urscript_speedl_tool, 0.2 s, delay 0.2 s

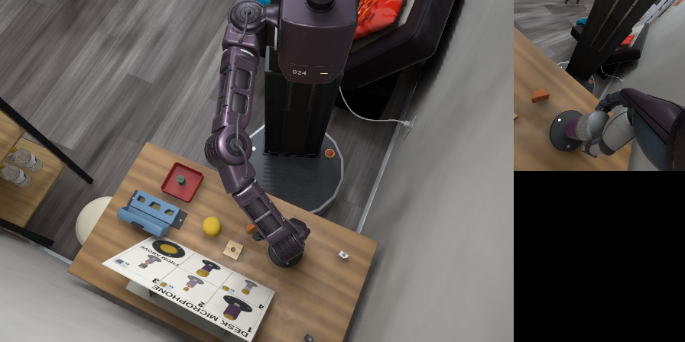R 70 1146 239, -9 97 -20, 43 22 87, 52, tips 12 7 104, 20 71 105, 5 71 105, -8 35 53, -18 33 48. Base. Camera 2092, -1 93 36, 100 2 0

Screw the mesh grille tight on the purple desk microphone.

speedl(in_tool([0.004, -0.002, 0.001, 0.00, -0.44, -2.03]), a=5)
rq_move(91)
set_thumb([0.000, 0.000, 0.000])
set_index([0.000, 0.000, 0.000])
set_middle([0.000, 0.000, 0.000])
set_ring([0.000, 0.000, 0.000])
set_little([0.000, 0.000, 0.000])
set_base([0.000, 0.000, 0.00])
